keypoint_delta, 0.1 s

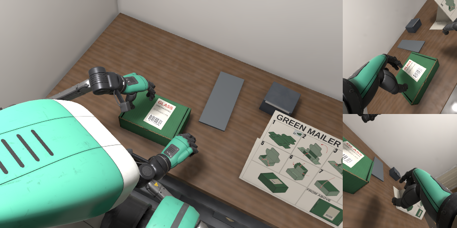R 103 973 456, 52 81 26, 47 -53 70, 33, tips 15 14 124, 15 80 125, 6 44 74, -10 40 66, -21 39 59. L -57 920 607, 8 100 5, -81 9 -58, 53, tips 15 -13 125, 24 -81 126, 6 -81 126, -10 -40 67, -21 -39 59. Base. Camera 1124, 4 85 52, 100 -5 0

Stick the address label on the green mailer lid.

done
